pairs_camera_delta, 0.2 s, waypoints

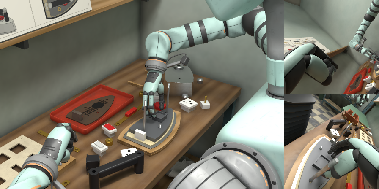R 42 47 1133, 16 92 36, -54 39 -75, 41, tips 14 12 104, 21 66 105, 6 66 105. L -146 96 815, 17 6 98, -14 99 -4, 0, tips 18 -37 67, 15 -39 104, 5 -37 62. Base. Camera 650, 3 -87 -49

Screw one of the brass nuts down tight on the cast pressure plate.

R: position x=-4 y=-13 z=-1 rotation rx=+0.3 ry=-5.5 rz=-3.7 grip=-1 thumb thumb_x=+0 thumb_y=+0 thumb_z=+0 index index_x=+0 index_y=+0 index_z=+0 middle middle_x=+0 middle_y=+0 middle_z=+0 | L: position x=+0 y=+0 z=+0 rotation rx=+0.1 ry=+0.0 rz=+0.0 thumb thumb_x=+0 thumb_y=+0 thumb_z=+0 index index_x=+0 index_y=-1 index_z=+1 middle middle_x=+0 middle_y=+0 middle_z=+0 | base forward=+0 left=+0 turn_left=+0.0
